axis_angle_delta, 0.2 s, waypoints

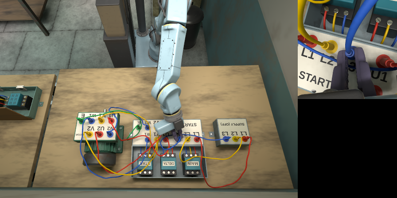R 104 -610 85, 27 -61 -74, -91 -42 1, 10. Base. Camera 13 -753 779, -3 40 -92, 100 -1 -4

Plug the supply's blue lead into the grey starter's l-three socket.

position: 0.0 0.0 -1.3; rotation: 0.89 -0.39 -0.21 0.5; gripper: 0.0
base: 0.0 0.0 0.0
